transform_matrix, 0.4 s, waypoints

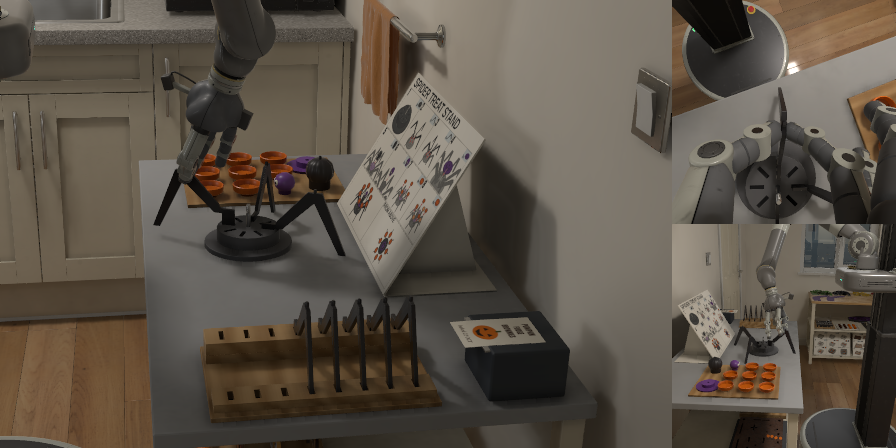R 416 54 132, -32 22 -92, 43 90 7, 0, tips 0 -13 174, 30 94 176, 0 9 177, -30 95 177. Base. Camera 263 -1825 781, 20 91 -37, 98 -21 3
matrix: -0.843 0.429 -0.325 0.416 0.372 0.901 0.224 0.054 0.389 0.068 -0.919 0.132; gripper: 0.000; thumb: 0.000 -0.013 0.174; index: 0.030 0.094 0.176; middle: 0.000 0.009 0.177; ring: -0.030 0.095 0.177
base: 0.000 0.000 0.000

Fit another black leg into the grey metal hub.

matrix: -0.845 0.423 -0.327 0.417 0.372 0.904 0.210 0.054 0.385 0.056 -0.921 0.126; thumb: 0.000 0.010 0.163; middle: 0.000 -0.025 0.156; ring: -0.030 0.094 0.177
